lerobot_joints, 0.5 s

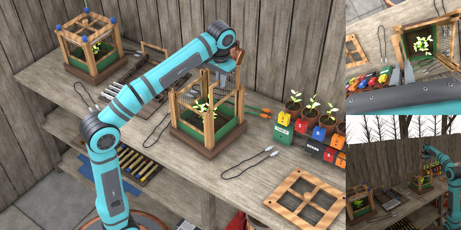R joints 19 -2 76 0 106 -15, 574 -175 1206, 0 0 -100, 7 100 0, 7. Base. Camera -481 -971 2298, 51 52 -69, 66 -75 -9
{"j1.pos": 18.9, "j2.pos": -1.9, "j3.pos": 75.6, "j4.pos": 0.2, "j5.pos": 106.1, "j6.pos": -15.0, "grip.pos": 6, "forward.pos": 0.0, "left.pos": 0.0, "turn_left.pos": 0.0}

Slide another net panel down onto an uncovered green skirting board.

{"j1.pos": 18.9, "j2.pos": -2.3, "j3.pos": 77.2, "j4.pos": 0.2, "j5.pos": 105.0, "j6.pos": -15.0, "grip.pos": 0, "forward.pos": 0.0, "left.pos": -0.1, "turn_left.pos": 0.0}
